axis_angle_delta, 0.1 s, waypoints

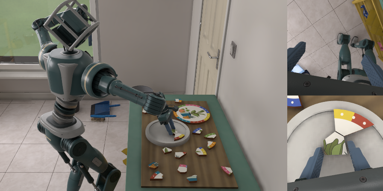R 361 -441 49, 18 -38 -91, -90 -44 1, 48. L 329 301 399, 0 -1 -100, 0 -100 1, 110. Base. Camera -791 -1342 1033, 63 62 -47, 70 -71 1

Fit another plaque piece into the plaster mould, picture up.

right position: 0.0 0.0 0.1; rotation: -0.72 -0.69 -0.04 0.4; gripper: 4.5
left position: 0.0 0.0 -0.1; rotation: 0.99 0.10 0.08 0.5
base: 0.0 0.0 0.0
